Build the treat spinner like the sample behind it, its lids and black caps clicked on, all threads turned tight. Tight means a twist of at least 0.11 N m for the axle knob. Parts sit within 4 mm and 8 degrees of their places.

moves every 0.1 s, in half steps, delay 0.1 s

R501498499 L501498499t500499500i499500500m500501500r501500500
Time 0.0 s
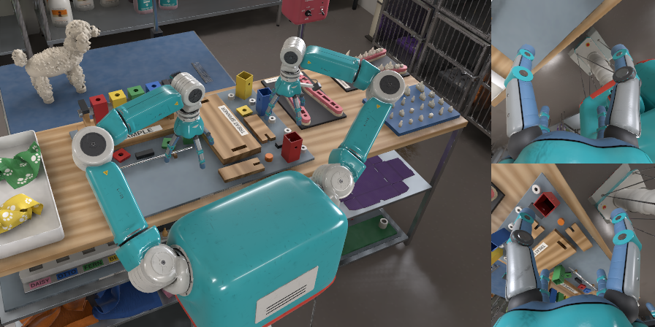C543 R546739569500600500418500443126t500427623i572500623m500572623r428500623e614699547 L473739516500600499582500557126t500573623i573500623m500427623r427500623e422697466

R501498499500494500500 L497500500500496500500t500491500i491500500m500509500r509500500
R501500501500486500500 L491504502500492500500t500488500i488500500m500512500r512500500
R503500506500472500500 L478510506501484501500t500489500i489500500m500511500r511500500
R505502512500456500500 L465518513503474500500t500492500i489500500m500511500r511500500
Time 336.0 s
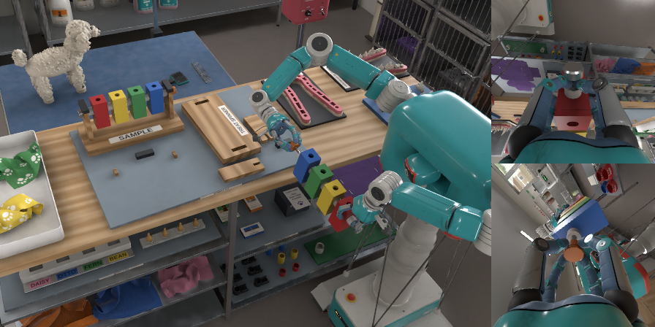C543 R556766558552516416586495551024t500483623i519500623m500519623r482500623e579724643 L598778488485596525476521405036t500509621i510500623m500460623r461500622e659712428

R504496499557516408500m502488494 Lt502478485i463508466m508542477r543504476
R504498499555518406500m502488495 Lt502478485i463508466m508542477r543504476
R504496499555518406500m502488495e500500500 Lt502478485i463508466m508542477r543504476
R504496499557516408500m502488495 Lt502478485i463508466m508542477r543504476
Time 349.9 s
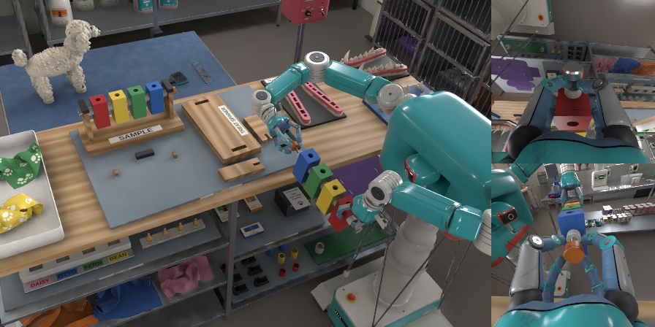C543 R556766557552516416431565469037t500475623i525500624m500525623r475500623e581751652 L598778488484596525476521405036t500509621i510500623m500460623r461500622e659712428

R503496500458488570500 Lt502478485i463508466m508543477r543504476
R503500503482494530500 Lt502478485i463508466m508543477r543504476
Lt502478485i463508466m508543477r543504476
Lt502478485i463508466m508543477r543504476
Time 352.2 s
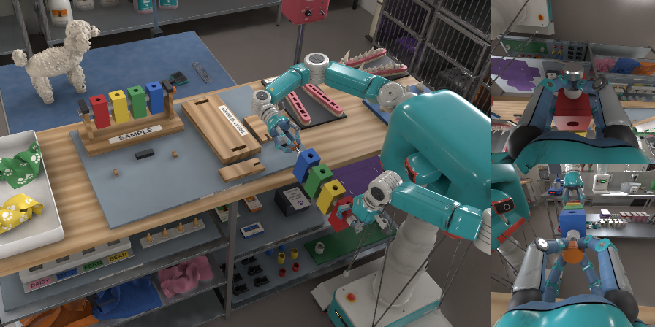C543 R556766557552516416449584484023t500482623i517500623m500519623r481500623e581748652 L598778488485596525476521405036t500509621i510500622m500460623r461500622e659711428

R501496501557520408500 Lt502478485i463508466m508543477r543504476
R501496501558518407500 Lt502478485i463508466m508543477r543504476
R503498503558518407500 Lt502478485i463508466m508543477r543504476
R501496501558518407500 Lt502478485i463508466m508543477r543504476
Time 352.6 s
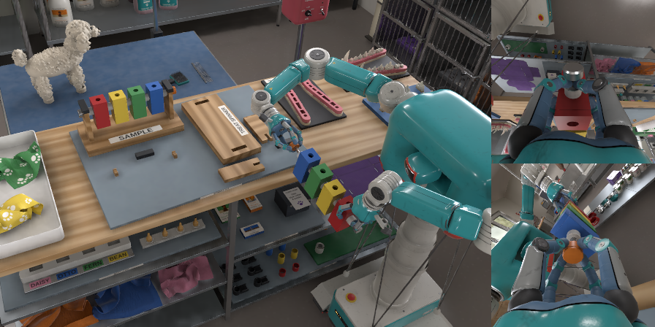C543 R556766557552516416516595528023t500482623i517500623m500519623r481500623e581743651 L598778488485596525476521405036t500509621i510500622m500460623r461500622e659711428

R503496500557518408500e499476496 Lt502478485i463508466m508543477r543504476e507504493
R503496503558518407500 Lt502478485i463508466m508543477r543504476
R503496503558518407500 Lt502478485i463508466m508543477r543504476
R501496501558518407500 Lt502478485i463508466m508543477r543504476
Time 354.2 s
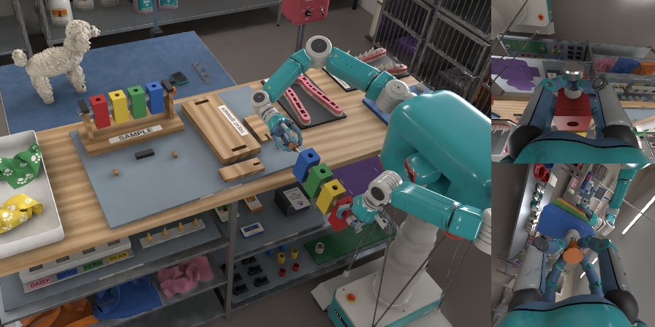C543 R556767557552516416467413463023t500482623i518500623m500519623r481500623e579728646 L598778488485596525476521405036t500509621i510500622m500460623r461500622e659712428

R503496503557518408500 Lt502478485i463508466m508543477r543504476
R503496503557518405500e498482489 Lt502478485i463508466m508543477r543504476
R501498501557518405500 Lt502478485i463508467m508543477r543504476
R503496500557518408500 Lt502478485i463508467m508543477r543504476
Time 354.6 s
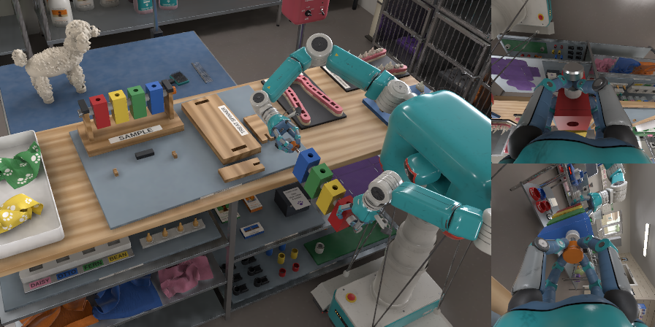C543 R556766557552516416419477446023t500482623i517500623m500519623r481500623e579724643 L598778488484596525476521405036t500509621i510500622m500460623r461500622e659711428

R501496501543514431500 Lt502478485i463508466m508543477r543504476
R501496501518506470500 Lt502478485i463508466m508543477r543504476
Lt502478485i463508466m508543477r543504476
R503498503500500500500 Lt502478485i463508467m508543477r543504476
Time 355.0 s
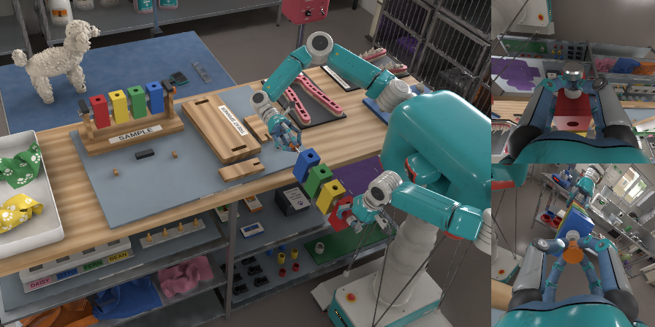C543 R556766557552516416415523452023t500482623i517500623m500519623r481500623e579723642 L598778488484596525476521405036t500509621i510500622m500460623r461500622e659711428

Ri487500494m499488494 Lt502478485i463508467m508543477r543504476
R503496503497500503500t500504499i494500498m500494498r507500498 Lt502478485i463508467m508543477r543504476
R501496501492498510500t500499500i501500500m500501500r499500500 Lt502478485i463508467m508543477r543504476
R501496501480494532500t500498500i501500500m500502500r498500500e499500499 Lt502478485i463508466m508543477r543504476
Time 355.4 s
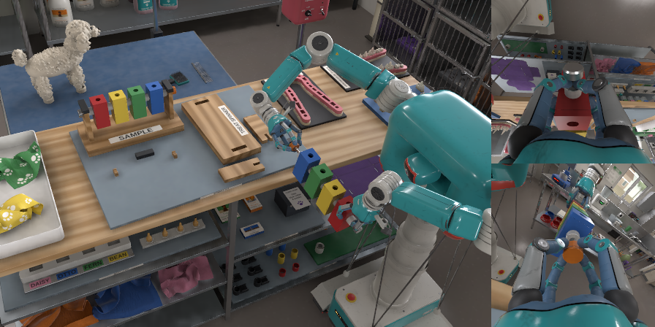C543 R556766557552516416415520451025t500482623i518500624m500520623r481500623e579723643 L598778488485596525476521405036t500509621i510500623m500460623r461500622e659711428

R501498501466488558500t500497500i503500500m500503500r497500500 Lt502478485i463508466m508543477r543504476
R503496500454486577500t500496500i503500500m500503500r497500500 Lt502478485i463508466m508543477r543504476
R504498502445484588500t500495500i507500500m500505500r495500500 Lt502478485i463508466m508543477r543504476
R504496502442482593500i505500500m500503500 Lt502478485i463508466m508543477r543504476
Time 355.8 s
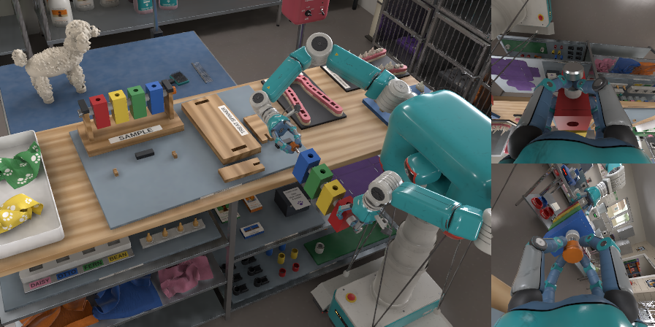C543 R556766557552516416426458447033t500477623i522500624m500523623r477500623e579726644 L598778488484596525476521405036t500509621i510500622m500460623r461500622e659711428

R501496501445482594500 Lt502478485i463508467m508543477r543504476
R501496501445482594500t500499500m500501500r499500500 Lt502478485i463508467m508543477r543504476
R501498501442482593500e503510506 Lt502478485i463508467m508543477r543504476
R503498500442482593500 Lt502478485i463508467m508543477r543504476
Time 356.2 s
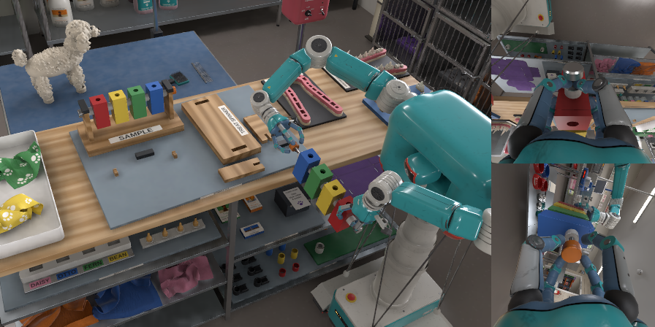C543 R556767557552516416483406471037t500475623i526500624m500525623r474500623e579729646 L598778488485596525476521405036t500509621i510500623m500460623r461500622e659711428

R503496500442482593500 Lt502478485i463508467m508543477r543504476
R503496503442482593500 Lt502478485i463508467m508543477r543504476
R503496503442484593500 Lt502478485i463508467m508543477r543504476
R503498500443484595500 Lt502478485i463508467m508543477r543504476
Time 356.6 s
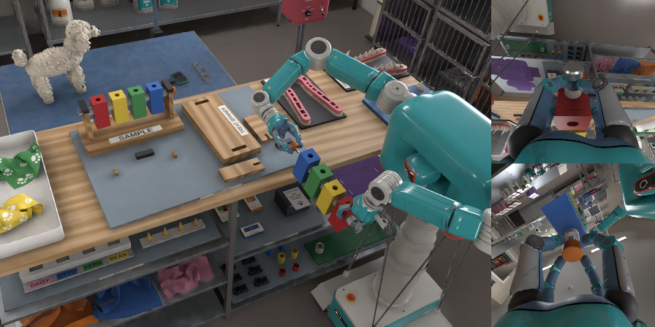C543 R556766557552516416551415515037t500475623i526500624m500526623r474500623e580733648 L598778488484596525476521405036t500509621i510500623m500460623r461500622e659711428

R503498500443482595500e501510504 Lt502478485i463508467m508543477r543504476
R503496500443482592500 Lt502478485i463508467m508543477r543504476
R503496500442482593500 Lt502478485i463508467m508543477r543504476
R503498500443482595500 Lt502478485i463508467m508543477r543504476
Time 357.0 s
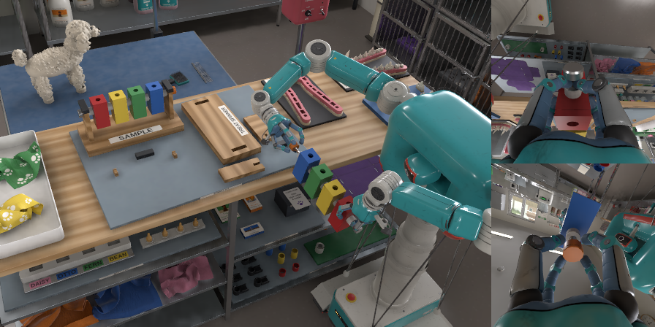C543 R556766557552516416585481549037t500475623i526500624m500526623r474500623e580736649 L598778488485596525476521405036t500509621i510500623m500460623r461500622e659711428

R501498501443482595500 Lt502478485i463508467m508543477r543504476
R503496500442482593500 Lt502478485i463508467m508543477r543504476
R503496500443482592500e501516504 Lt502478485i463508467m508543477r543504476
R503498503443482592500 Lt502478485i463508467m508543477r543504476
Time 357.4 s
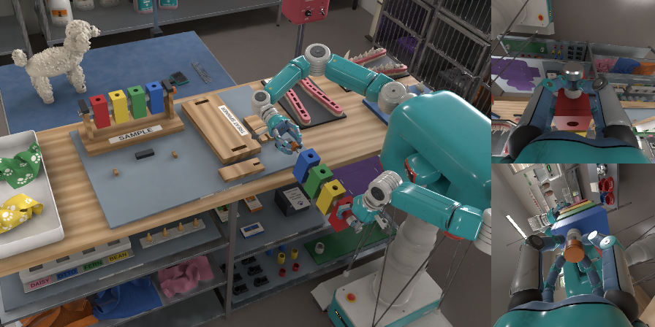C543 R556766557552516416563559550037t500475623i526500624m500526623r474500623e581741651 L598778488485596525476521405036t500509621i510500623m500460623r461500622e659711428

R501496501442482593500 Lt502478485i463508467m508543477r543504476
R503498500442482593500e499516501 Lt502478485i463508467m508543477r543504476
R503496500443482595500 Lt502478485i463508467m508543477r543504476
R503496500443482595500 Lt502478485i463508467m508543477r543504476
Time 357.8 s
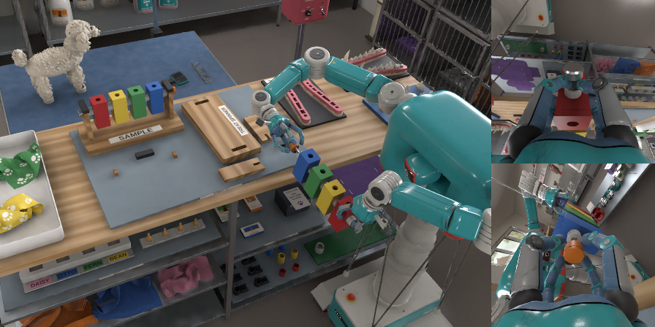C543 R556766557552516416499598518037t500475623i526500624m500526623r474500623e581744651 L598778488485596525476521405036t500509621i510500623m500460623r461500622e659712428

R504498502442482593500 Lt502478485i463508467m508543477r543504476
R503498503443480592500 Lt502478485i463508467m508543477r543504476
R503496500443480592500 Lt502478485i463508467m508543477r543504476
R503496500442482593500e504526502 Lt502478485i463508467m508543477r543504476
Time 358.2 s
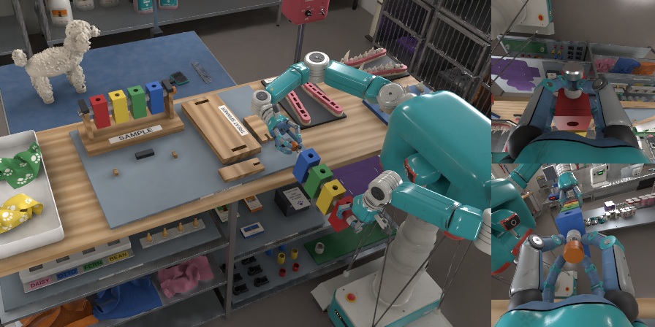C543 R556766557552516416436572474037t500475623i526500624m500526623r474500623e581751652 L598778488484596525476521405036t500509621i510500623m500460623r461500622e659712428

R503498500442482593500 Lt502478485i463508467m508543477r543504476
R503498500457486569500 Lt502478485i463508467m508543477r543504476
R503500500482494530500 Lt502478485i463508467m508543477r543504476
R501496501 Lt502478485i463508467m508543477r543504476
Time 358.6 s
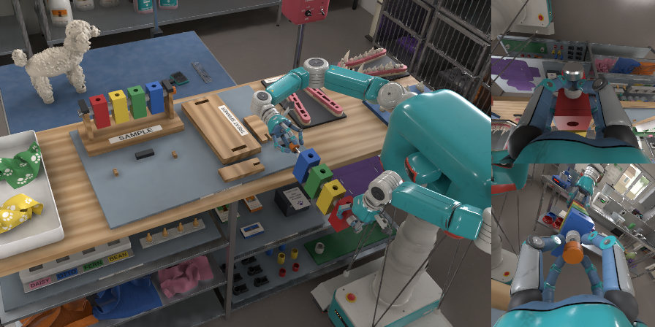C543 R556767557552516416416525452037t500475623i526500624m500526623r474500623e582755652 L598778488485596525476521405036t500509621i510500623m500460623r461500622e659711428

Lt502478485i463508467m508543477r543504476
R503496503500500500500 Lt502478485i463508467m508543477r543504476
Lt502478485i463508467m508543477r543504476
R503496500 Lt502478485i463508467m508543477r543504476
R503496500t500501500i498500500m500499500r501500500 Lt502478485i463508467m508543477r543504476
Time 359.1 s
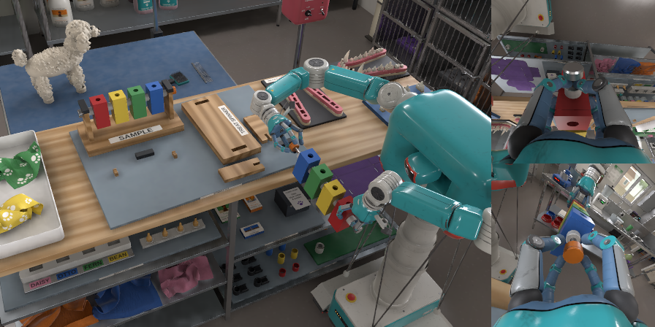C543 R556766557552516416415523452037t500475623i525500624m500525623r474500623e582755652 L598778488485596525476521405036t500509621i510500623m500460623r461500622e659711428

Rt500505500i494500500m500495500r506500500 Lt502478485i463508467m508543477r543504476
Lt502478485i463508467m508543477r543504476
Rt500505500i494500500m500495500r506500500 Lt502478485i463508467m508543477r543504476
Rt500505500i493500500m500495500r506500500 Lt502478485i463508467m508543477r543504476
Rt500505500i494500500m500495500r506500500 Lt502478485i463508467m508543477r543504476
